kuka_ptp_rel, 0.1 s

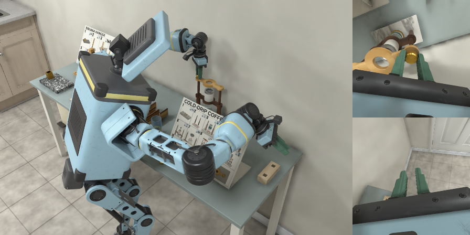R joints 145 73 -118 108 -130 80 81, 551 -532 351, 56 -53 -64, -69 -72 0, 19. L joints 117 33 -83 81 -88 99 -140, 569 200 289, 0 0 -100, 15 99 0, 25. Torso joints 444. Base. Camera -181 -1178 1207, 32 72 -61, 91 -42 -3

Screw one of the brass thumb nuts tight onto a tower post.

L: PTP_REL {A1 -0.01, A2 0.16, A3 0.04, A4 0.29, A5 0.02, A6 0.01, A7 0.03}
L: GRIP(36.1)
